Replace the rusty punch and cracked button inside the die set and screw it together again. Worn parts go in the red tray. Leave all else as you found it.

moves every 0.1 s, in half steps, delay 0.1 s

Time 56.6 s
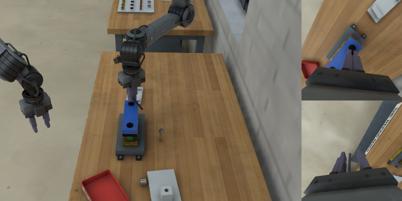C538 R401706474500600500581500558036e343610513 L482702514500600501586499550005e532642586

L503504505500402500500
L503504505500386500500
L502504506501382502500
L500504507499382503500
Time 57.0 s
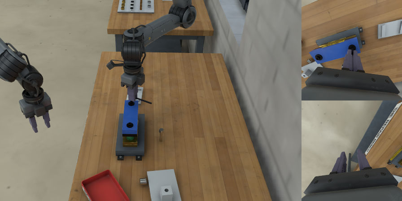C538 R401707475500600500581500558036e343610513 L483703515500600501524499597005e532642583

L499504506498392501540
L498504504500434500540
L498504501500476500540
L499502498500496500540
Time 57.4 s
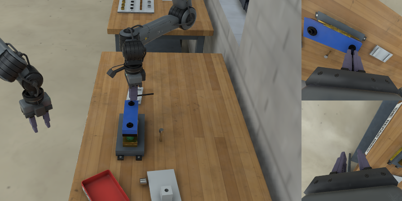C538 R401707474500600500581500558036e343610513 L483703516499600500473500596022e532643581

L500500500500500500538
hold
hold
hold
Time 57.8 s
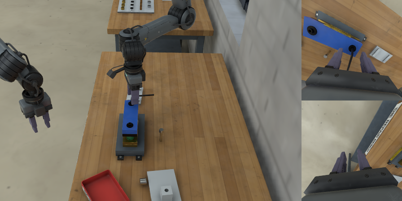C538 R401706475500600500581500558036e343610513 L483703516499600500473500596060e532643581

L503498505500502500534
L526498533499510498500
L547498565499520498500
L533498579502524499500
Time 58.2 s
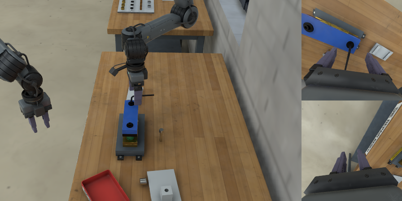C538 R401706474500600500581500558036e343610513 L488703523500600500481500598094e537641588

L500498577502526499500
L470500560500526500500
L451502546500526500500
L441500515500526500500
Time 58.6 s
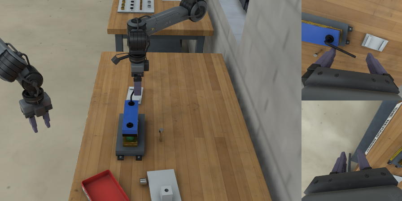C538 R401707475500600500581500558036e343610513 L483703537500600500500500600094e545638590

R499500498 L440498482500524500500
L455498450501524502500
L479498432501526502500
L515500428500526500500
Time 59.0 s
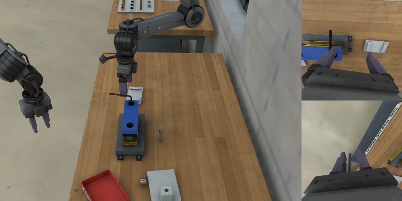C538 R401707475500600500581500558036e343610513 L474702528500600500519500598094e538641582

L546500432500526500500
L570498457500526500500
L582500487500524500500
L580500519498524501500
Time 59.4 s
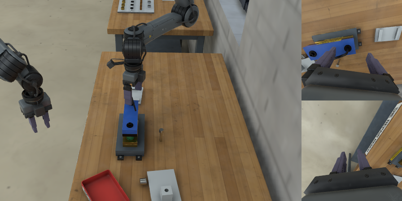C538 R401707474500600500581500558036e343610513 L488702518500600501538499592094e535641589

L565500544497524499500
L534500563499526498500
L503500567502526499500
L469500554500524500500
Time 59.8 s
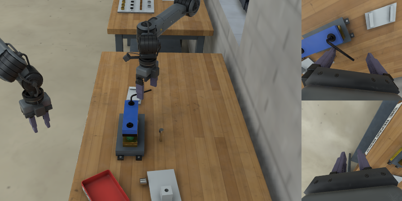C538 R401707475500600500581500558036e343610513 L496702531500600500556500583094e540636604

L446500531500524500500
L438500497500526500500
L441500465500526500500
L458500439500524500500
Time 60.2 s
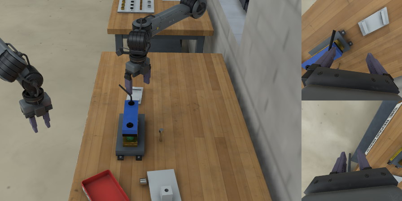C538 R401707475500600500581500558036e343610513 L484702531501600500571500571094e543638593

L483498423501526502500
L518498421501526502500
L549500432500524500500
L571500458500524500500
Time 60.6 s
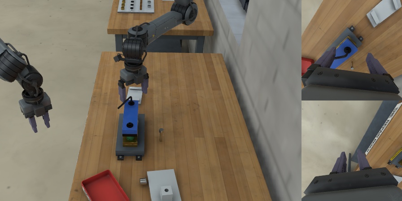C538 R401707474500600500581500558036e343610513 L487702515500600500583500556094e533641590

L581500488500526500500
L569500522499526498500
L552500547499524498500
L521500561500524500500
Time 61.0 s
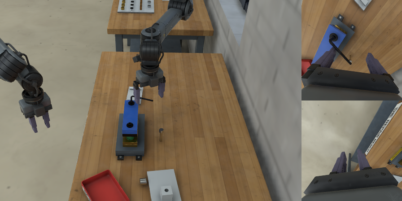C538 R401707474500600500581500558036e343610513 L501702518500600500592500538094e532638601

L487500561500526500500
L455500541500526500500
L437500517500524500500
L431500486500524500500
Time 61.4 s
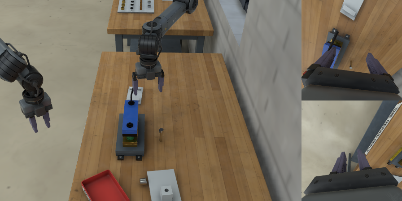C538 R401707475500600500581500558036e343610513 L495702527500600500598500522094e537636606

L437500455500526500500
L457498430501526502500
L484498417501526502500
L521498422500524500500
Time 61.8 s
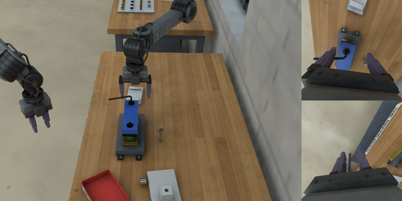C538 R401707475500600500581500558036e343610513 L485702513500600500600500500094e531642590

L550498434498524501500
L568500465498526501500
L570500497500526500500
L559500528500524500500
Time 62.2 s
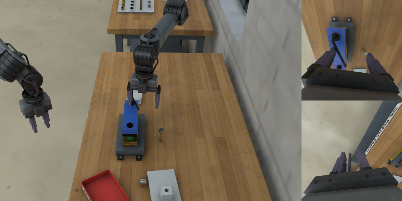C538 R401707474500600500581500558036e343610513 L497702505500600500598500480094e525642591

L537500550499524498500
L503500563499524498500
L472500559500526500500
L443500537500526500500
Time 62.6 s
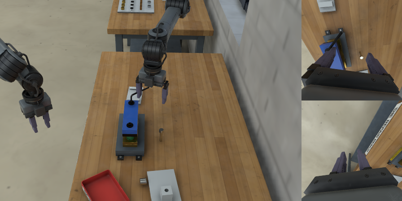C538 R401707475500600500581500558036e343610513 L499702517500600500592500462094e529638602

L426500511500524500500
L425500477502526499500
L433500448500526500500
L459498426501524502500
